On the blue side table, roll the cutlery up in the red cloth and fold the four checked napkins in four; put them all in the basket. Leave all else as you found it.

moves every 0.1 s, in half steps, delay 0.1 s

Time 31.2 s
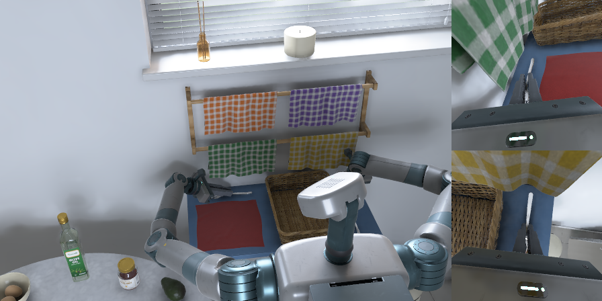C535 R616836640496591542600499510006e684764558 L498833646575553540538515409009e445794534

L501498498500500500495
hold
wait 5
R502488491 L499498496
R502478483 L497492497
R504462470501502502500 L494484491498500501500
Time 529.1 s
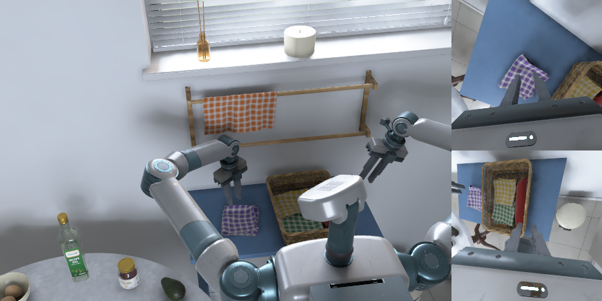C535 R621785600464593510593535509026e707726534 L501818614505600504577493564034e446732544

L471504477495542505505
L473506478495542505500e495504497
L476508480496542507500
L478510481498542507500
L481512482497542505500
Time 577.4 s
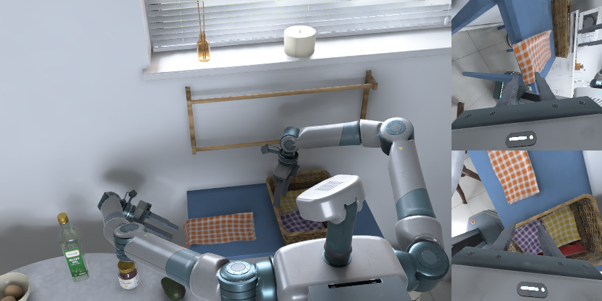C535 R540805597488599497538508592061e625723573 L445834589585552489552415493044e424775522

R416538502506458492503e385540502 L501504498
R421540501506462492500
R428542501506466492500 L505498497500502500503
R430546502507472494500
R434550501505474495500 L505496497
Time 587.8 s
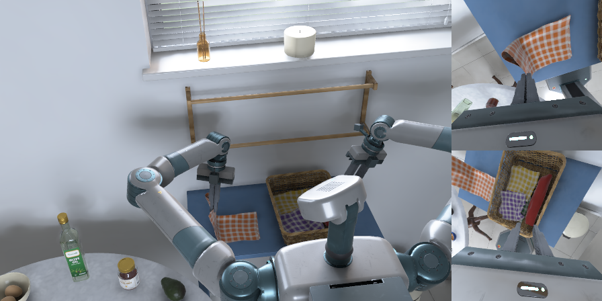C535 R608787593465594505590532530029e703723538 L485807591483597482598514483002e442731541

R610490493496534507500 L548508502502498545500
R592492494495528505500 L550510501504498545500e612482563
R567494494497520505500 L548512502503496543500e619480559
R536496496499512502500 L546514502502496539500e622478552
L544518503501494533500e616492545
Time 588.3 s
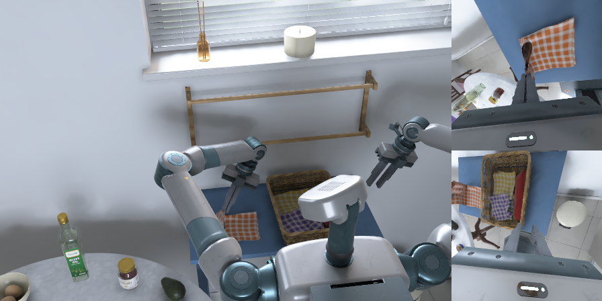C535 R628785593462592510592537510029e714728525 L495809591453587482588545485002e465727553

R501498498 L546524502501494527500
L546532502500494525500
L544536501500494523500
L542538501499494521500
L540538502501494512500
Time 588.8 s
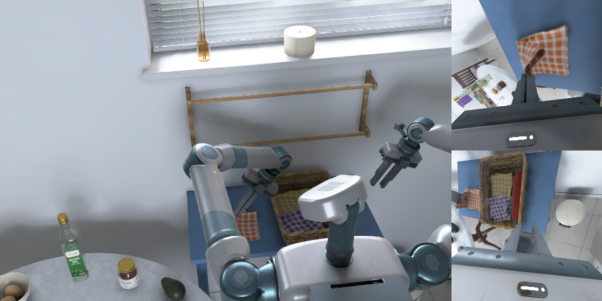C535 R629786592462592511592537509029e715728524 L504815592439576480579560489002e482730559

L537538500501496504500
L535540501501496496500
L533540499502496493500
L529538500502496491500
L527534499502496491500
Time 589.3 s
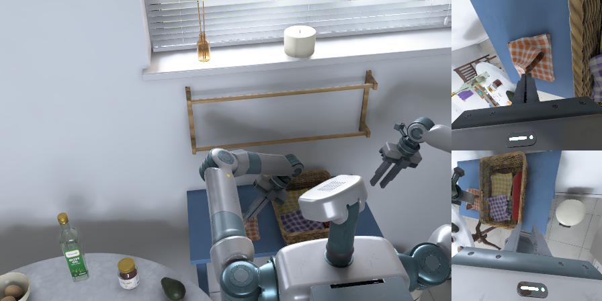C535 R629785592462592511592537509029e714728524 L513824593437574478577563492002e492739563

L525532500501496489500
L523530500501496487500
L516524500501498489500
L510516499500498492500e502506499
Le504506501
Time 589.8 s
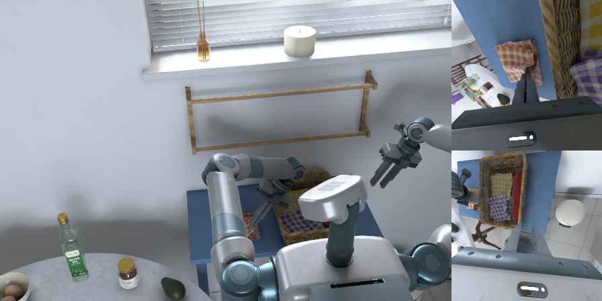C535 R629786592462592511592537509029e714728524 L518831593443579476582557494002e493743563

hold
hold
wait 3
L497500497
R495496497 L495500497
hold
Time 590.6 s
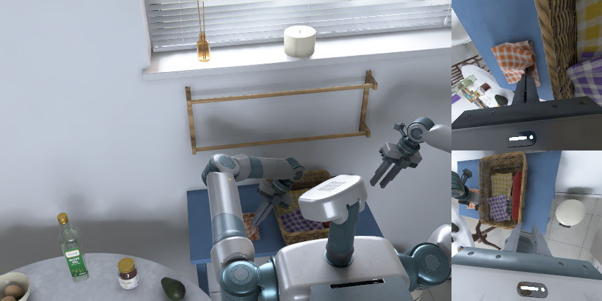C535 R629786592462592511592537509029e714728524 L519832593444579476582556494002e493743563

hold
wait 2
L499502496501500498500
L501508496503500495510
R498498499 L503510495502500491504
L505508497501500489504
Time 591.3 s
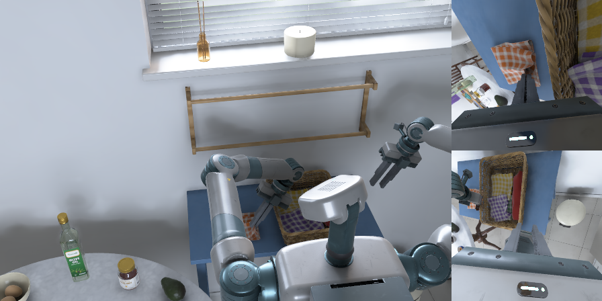C535 R629785592462592511592537509029e714728525 L518832593445580477583555495012e491743563

L506504498501500487500
L506500498503500487506
L508496500502500485500
L510494499502500483500
L516494500502500477500
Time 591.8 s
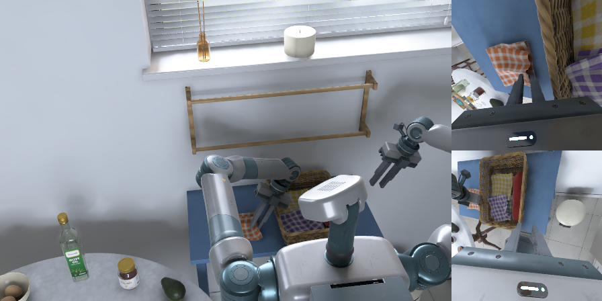C535 R629785593462592511592537509029e714728525 L520833593452585477587548495017e488743563

L522494498503500472504
L522492498502500470500e458494489
L520486499502500470500
L512472499503498472500
L506456498503498474504
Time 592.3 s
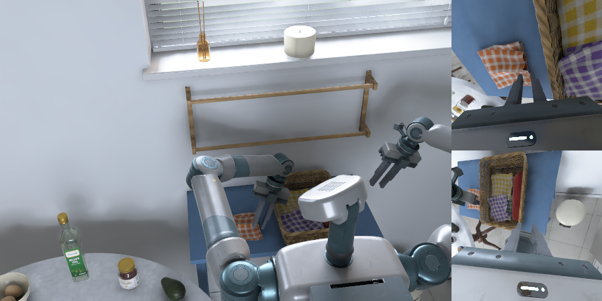C535 R629785593462592511592537509029e714728525 L524832593468592479595531496021e479742561

L500448500504498476500
L494448502507498479504
L482456501510494483500
L465462499515492486504
L442470501520488488500
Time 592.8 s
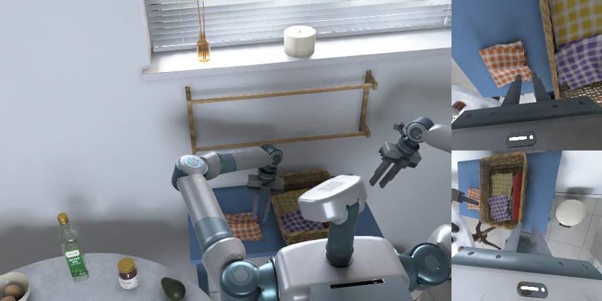C535 R629785593462592511592537509029e714728525 L524823593485597482599515498029e468738556

L428472501522488488503e410482452
L422480502520488490500e409486446
L424486502520490490500e415494446
L430494502521492492500e424500448
L436500503519496495504e433504452
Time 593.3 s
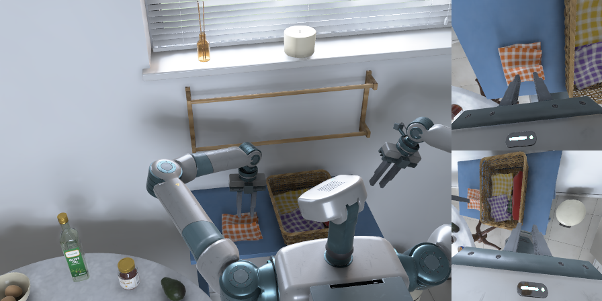C535 R629785592462592511592537509029e714728525 L509818594494600497599506509036e445734544

L438504502519500495500e440506454
L441510504518500497500
L443516503520500497500
L447520502518500497500
L455518502516502498500
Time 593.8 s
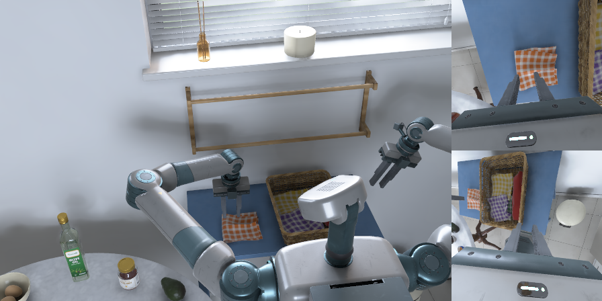C535 R629785593462592511592537509029e714728525 L497820595497599511599501510040e433736534

L467514501512500499503
L482508501
L492504500502500499500
L498500499
hold
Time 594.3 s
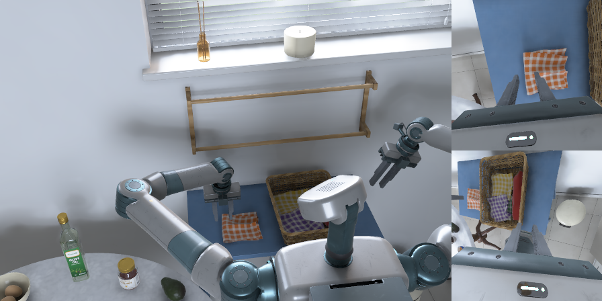C535 R629785593462592511592537509029e714728525 L491822596498598518600500510043e429738530

hold
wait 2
L500506500
L500514500
L500526500500502500500
L498532501
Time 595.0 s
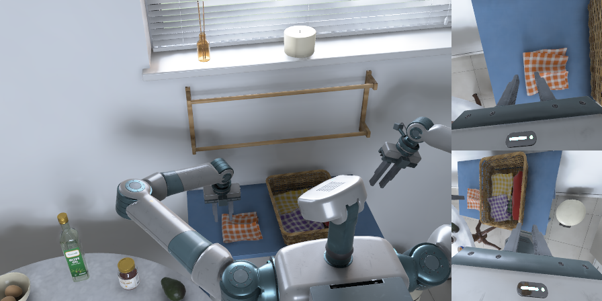C535 R629785593462592511592537509029e714728525 L491824596499598517600500509043e429739530

L498536501502504499500
L500538500
L500538500
L500538500500502500500
L500532500e506512509
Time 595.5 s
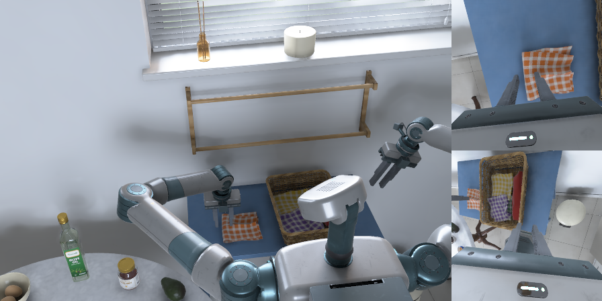C535 R629785593462592511592537509029e714728525 L492833597499598518600500508043e429744531

L498522501500502500500
hold
L499504498
L499500498
hold
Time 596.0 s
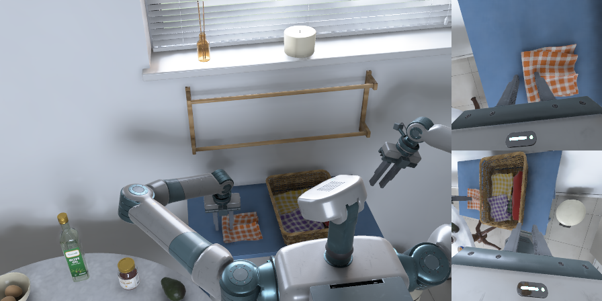C535 R629785593462592511592537509029e714728525 L491836597499598518600500507043e430744532

hold
hold
hold
hold
L502498499
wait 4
L499502496500502500500
L499506496
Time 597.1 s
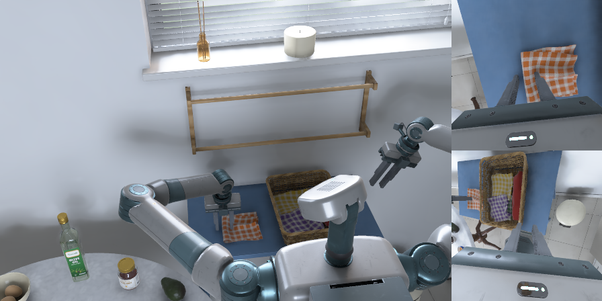C535 R629785593462592511592537509029e714728525 L492836597499598518600500507043e430745532

L497508497
L497508497
L497508497
L499506496499500502500
hold
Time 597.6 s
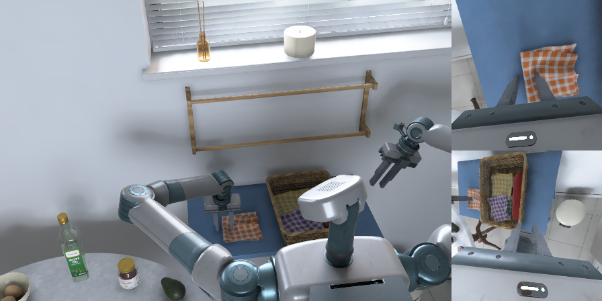C535 R629785592462592511592537509029e714728525 L492837597500598518600499506043e430745532

L499504496499500502493
L501504496
L503504497500500500494
L503504497
L506504498501500502494
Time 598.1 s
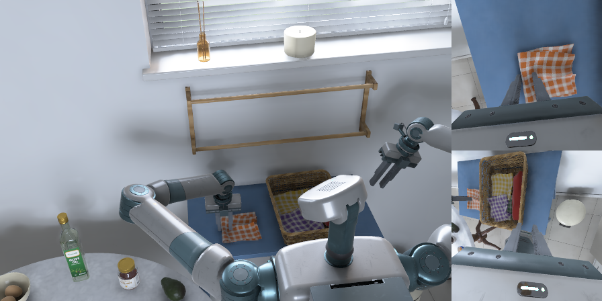C535 R629785592462592511592537509029e714728525 L492837597499598518600500506030e430745533

L508504498
L508504498501500502491
L508502498
L508504498500500500494
L508504500
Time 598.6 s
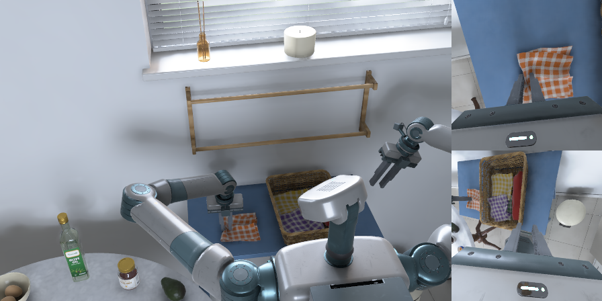C535 R629785592462592511592537509029e714728525 L494836597499598518600500506012e431745534

L510504499500500500495
L510504499
L508504498
L508504498
L508504498
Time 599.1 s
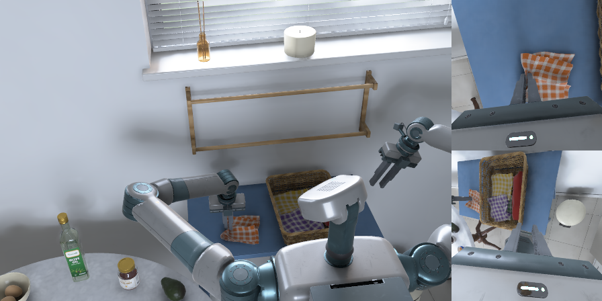C535 R629785593462592511592537509029e714728525 L495836597498598518600501506006e432745535

hold
L503502497
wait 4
L501498498
L504492499498500499500
L506486498
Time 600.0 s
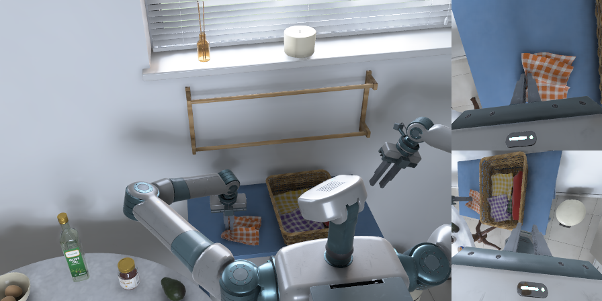C535 R629785593462592511592537509029e714728525 L496836597498598518600500506006e433745535

L509474502499500498495
L511466501
L514456505
L514450507
L518444512
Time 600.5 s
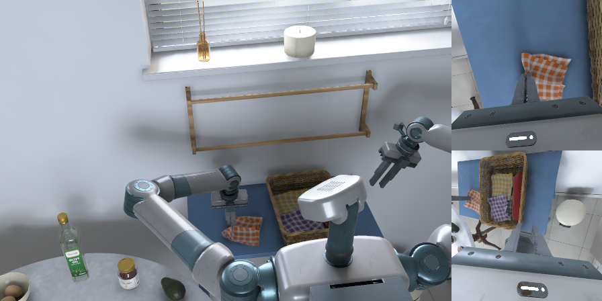C535 R629785592462592511592537509029e714728525 L499830598499599517600500506003e434742536

L519442516
L522442519
L523440525500498500500e530464519
L525440531e535468524
L525440533500498500500e537466523
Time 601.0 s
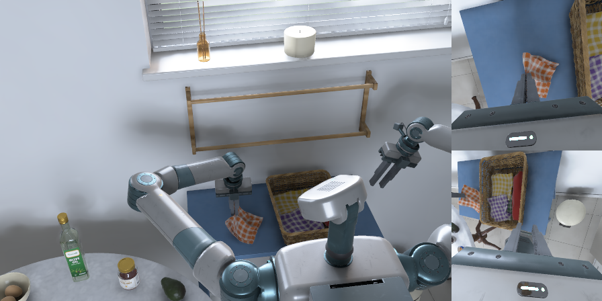C535 R629785593462592511592537509029e714728525 L503819602499599517600500507003e439735539

L528444534500498500500e538476525
L525448533501498502500
L528452534501498502500
L528454534501498504500
L530458535501498504500
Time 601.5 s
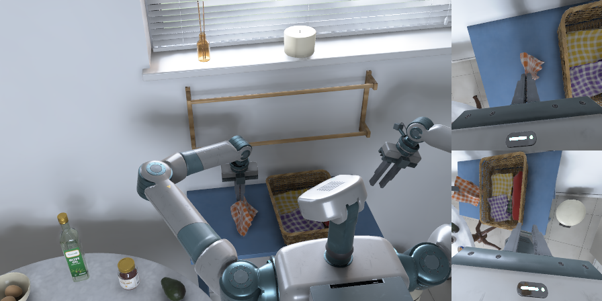C535 R629785593462592511592537509029e714728525 L508808609498599517600500508003e445731543

L530462535501498504500
L525470531501498504500
L518478522
L509486512
hold
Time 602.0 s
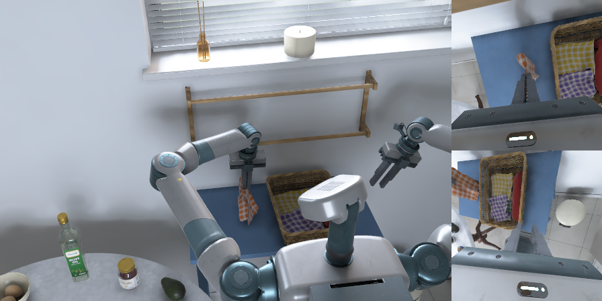C535 R629785593462592511592537509029e714728525 L514801616495599516600503509003e454727548

hold
hold
hold
hold
hold
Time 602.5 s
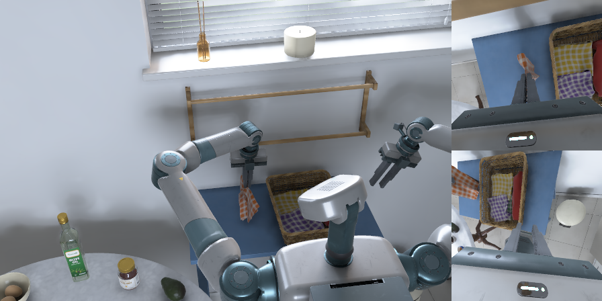C535 R629785593462592511592537509029e714728525 L515801617495598517600503509003e455727548

hold
hold
hold
hold
hold
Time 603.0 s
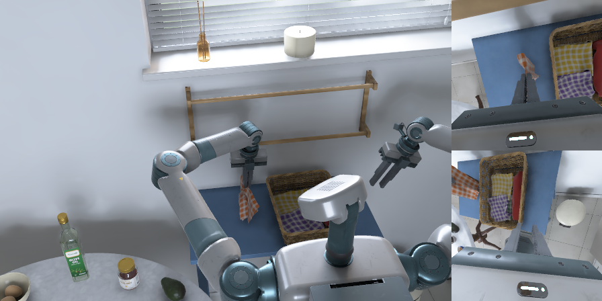C535 R629785593462592511592537509029e714728525 L515801616495598517600503509003e455727548

hold
L504498507502496501500
L512500520507494504500
L525502531514490507500
L535506536519488507500e547494522
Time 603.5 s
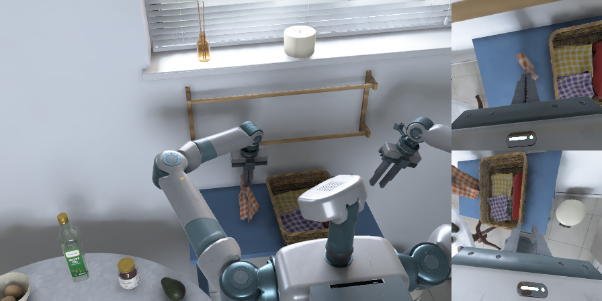C535 R629785592462592511592537509029e714728525 L516801618494598518599504511003e456727549

L542508534517488510500
L547510527515490510500
L553514519509494512500
L556520514508496514500
L555524510504498514500
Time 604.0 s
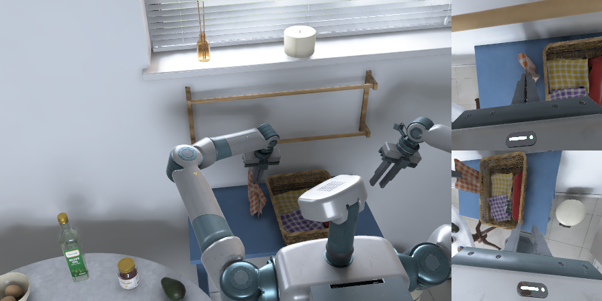C535 R629785593462592511592537509029e714728525 L525803625486595527598509519003e468726554

L553524506502500514500
L551524503499500513500
L551526503499500511500e581514524
L550526501499500511500
L549526503499500511500
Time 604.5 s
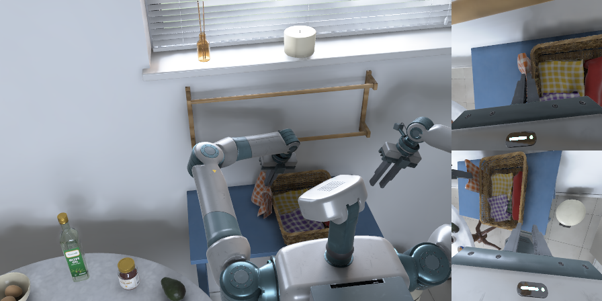C535 R629785593462592511592537509029e714728525 L537809627475593528596520520003e487729560

L548524502499500511500
L547524504499500511500
L546522502498500509500
L546522502498500509500
L548520502498500507500
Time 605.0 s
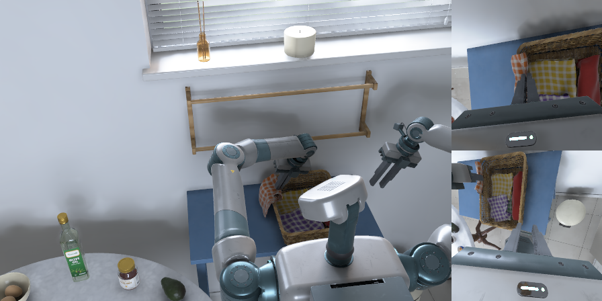C535 R629785593462592511592537509029e714728525 L548815628468591526594528520003e502733563

L549516503500500506500
L546514502500500506500
L546514502
L546512502499500504500e570522498
L544510503499500504500e569522496
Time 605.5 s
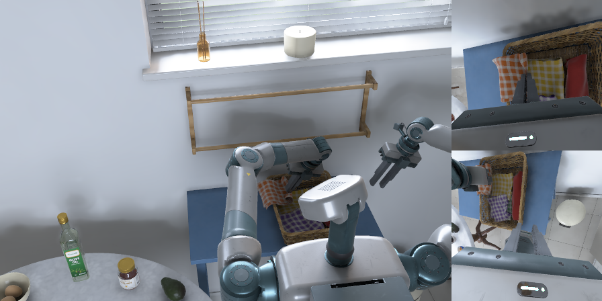C535 R629785593462592511592537509029e714728525 L558818629464590525593532519003e516738563

L544510503e569520494
L542508501
L540508502
L537506500
L537506500
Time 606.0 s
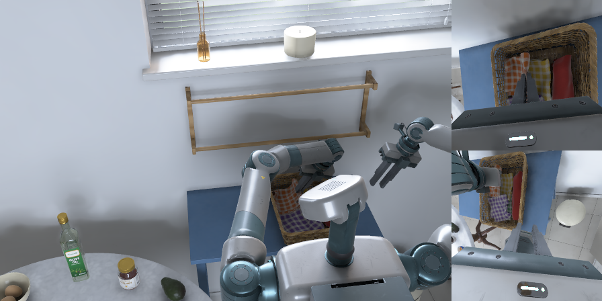C535 R629785593462592511592537509029e714728525 L567821630462589524592534519003e527741562

L535504499
L529504498
L520502497
hold
L503498497
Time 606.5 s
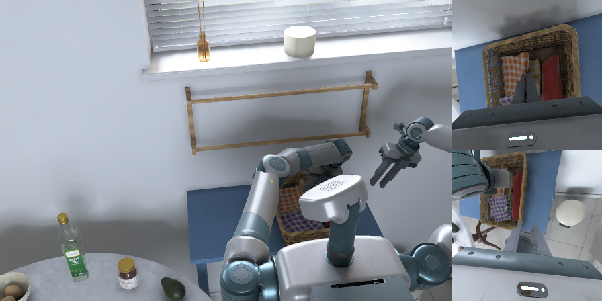C535 R629785593462592511592537509029e714728525 L574822630462589525592534519003e534744561

hold
hold
L499500498500496500500
L499506496498492501500
L501512496496486501500
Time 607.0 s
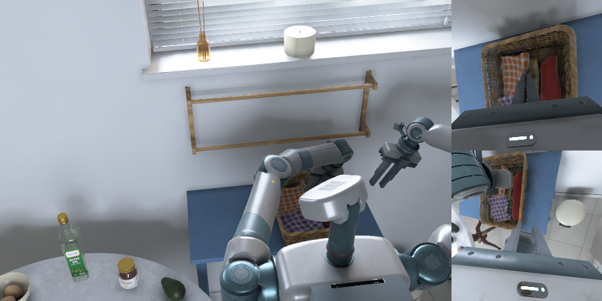C535 R629785593462592511592537509029e714728525 L574823630462589524592534521003e535745561

L503516495496482499500
L503518497496480499500
L503516495496480499500
Re501502502 L505514495496484499500e551556482
L500508494498488499500e534558487
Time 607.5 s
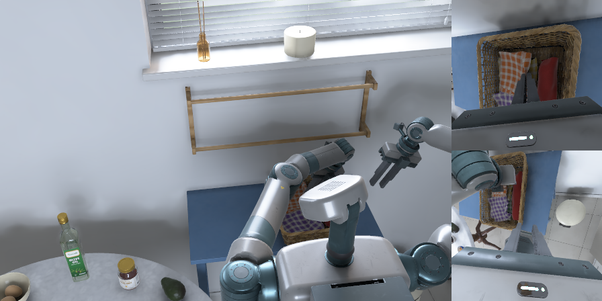C535 R629785593462592511592537509029e714728525 L576826630460590515589534531003e544752558

L497504495e519548493
hold
hold
L497498495
hold
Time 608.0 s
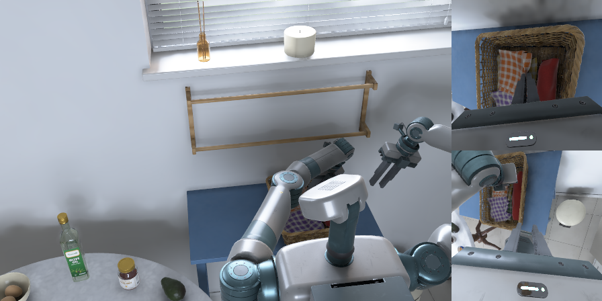C535 R629785593462592511592537509029e714728525 L575827630460590513588534534003e545758557

hold
hold
L497502497501502498500
L497506495500506494500
L495512495501510489500
L494514493502512485510
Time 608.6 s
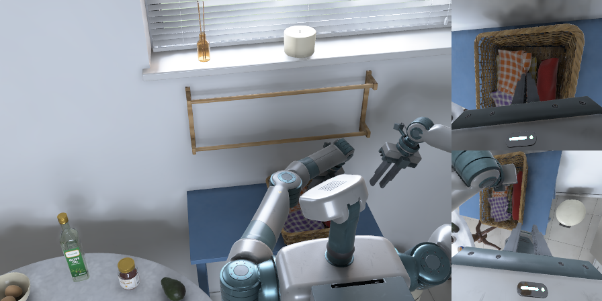C535 R629785593462592511592537509029e714728525 L575828629461591515589533532003e540758559

L494512493502510485504
L498506492503508487500
hold
L498498494501504496505
hold
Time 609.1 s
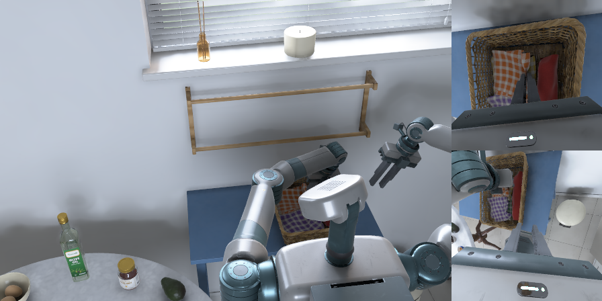C535 R629785593462592511592537509029e714728525 L575830629470594518593525527005e529758562

hold
hold
L497498497500500500507
hold
L498496494
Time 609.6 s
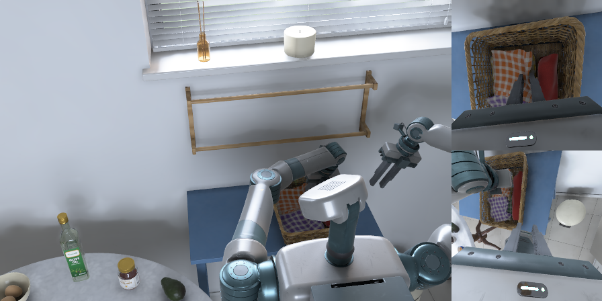C535 R629785593462592511592537509029e714728525 L575830629471594519594524526017e528758562

L500494494
L502492491501500498500
L507490488501500496500
L511490487502500493503
L514486484502500493500
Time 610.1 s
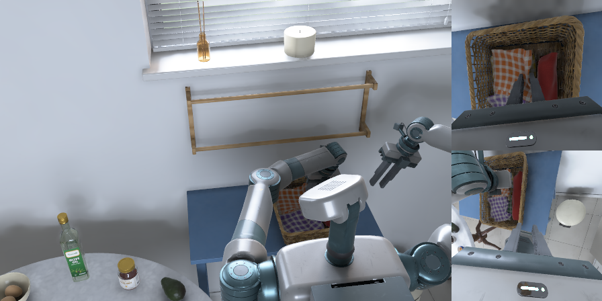C535 R629785593462592511592537509029e714728525 L576829627472594519594523526018e526758563

L515482486502500493500e494488502
L513474486502502493500
L511466487500504494500
L507458486500506492500
L502454485498506492500
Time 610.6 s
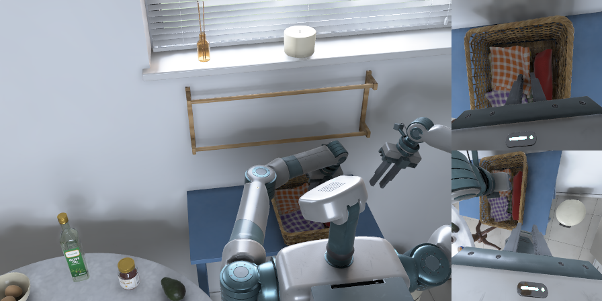C535 R629785593462592511592537509029e714728525 L579825625477595521595518525020e523754563

L491452484495506491500
L481452482494506491503
L468450480492508492500
L457450478492508492500
L457456478492506494500
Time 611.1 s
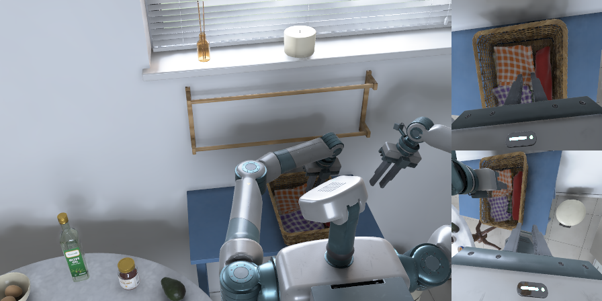C535 R629785593462592511592537509029e714728525 L576815622484597518597513519023e513750565

L466468480495504495500
L480480487495502497500
hold
hold
hold
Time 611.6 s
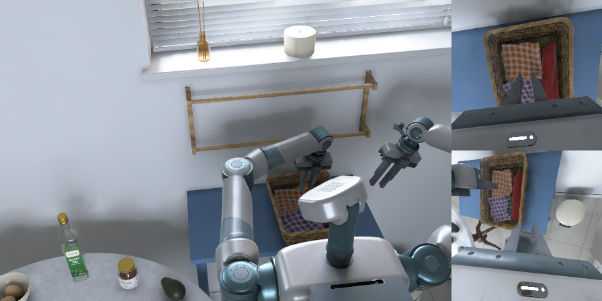C535 R629785593462592511592537509029e714728525 L571810619487598515598511517023e507748565

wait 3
L498498499
hold
hold
L495500481499500498500e487496499
L493500460499502496503e471502500
L493504436496502493500e456506499
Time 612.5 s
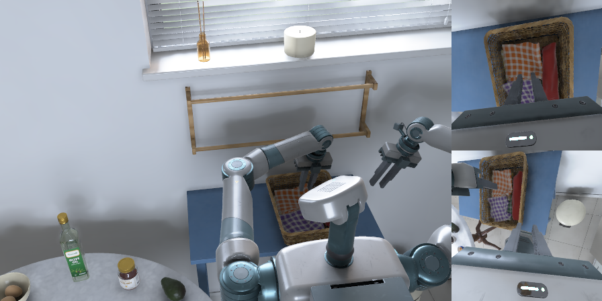C535 R629785593462592511592537509029e714728525 L571810619487598515598511517023e506748565

L493508421493504489500
L494512417492504488500
L493514419491504488504
L492516424491504490500
L493518429491504490500
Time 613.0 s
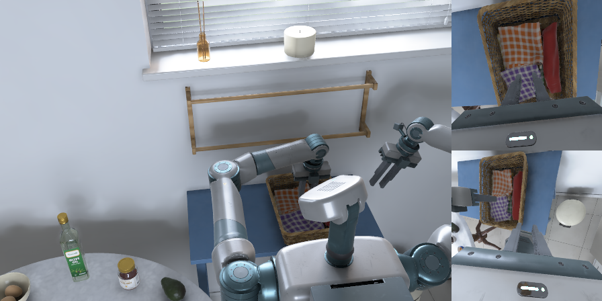C535 R629785593462592511592537509029e714728525 L569812604494599512599505514030e495750564

L495520435492504492500
L494524439492504494500
L494528446491502496500
L493532450491502498503
L494536454491502498500
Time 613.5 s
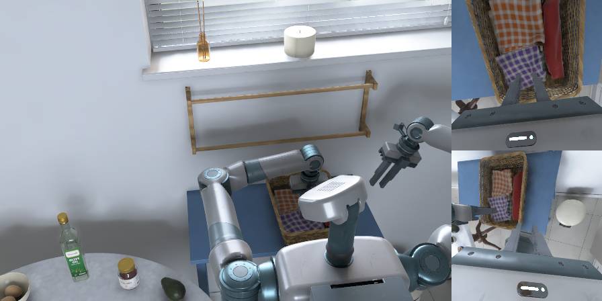C535 R629785593462592511592537509029e714728525 L568817591499600506599500511030e487756563

L495536458492502500500
L496534468494502500500
L496524478496500499500e498512499
L497514488498500499500
hold
